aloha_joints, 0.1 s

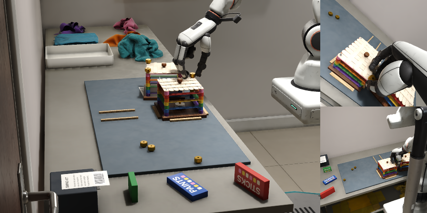R joints 22 -8 137 38 29 -74, 496 -85 139, 0 0 -100, 99 13 0, 26, tips 22 49 177, 34 104 178, 4 88 178, -14 57 93, -30 55 85. Torso joints 482. Base. Camera 981 1706 711, -18 -92 -36, -98 20 0
[0.383, -0.146, 2.396, 0.664, 0.501, -1.296, 0.19, 0.022, 0.049, 0.177, 0.034, 0.104, 0.178, 0.004, 0.088, 0.178, -0.014, 0.057, 0.093, -0.030, 0.055, 0.085, 0.482, 0.000, 0.000, 0.000]

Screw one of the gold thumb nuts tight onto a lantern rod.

[0.429, -0.104, 2.356, 0.702, 0.636, -1.560, 0.18, 0.021, 0.051, 0.177, 0.034, 0.104, 0.178, 0.004, 0.088, 0.178, -0.014, 0.057, 0.093, -0.030, 0.055, 0.085, 0.482, 0.000, 0.000, 0.000]
